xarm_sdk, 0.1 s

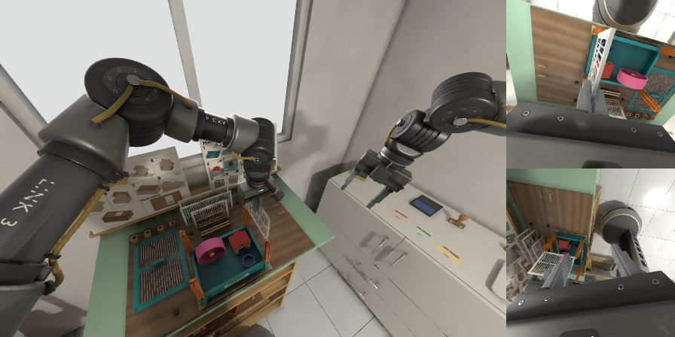R 461 -324 1247, 0 31 -95, -71 -68 -22, 70. L 514 -37 1144, 1 1 -100, -42 91 0, 3. Base. Camera 137 -4 1619, 78 -4 -63, -6 -100 0
right.set_servo_cartesian([461.5, -324.3, 1247.2, -167.2, 12.6, -43.4])
right.set_gripper_position(541)
left.set_servo_cartesian([513.5, -36.7, 1143.8, -180.0, 0.8, -155.4])
left.set_gripper_position(27)
base.move(0.0, 0.0, 0.0)

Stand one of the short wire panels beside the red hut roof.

right.set_servo_cartesian([460.7, -324.8, 1247.3, -167.2, 12.6, -43.4])
left.set_servo_cartesian([515.9, -36.0, 1138.6, -179.8, 0.0, -155.5])
left.set_gripper_position(2)
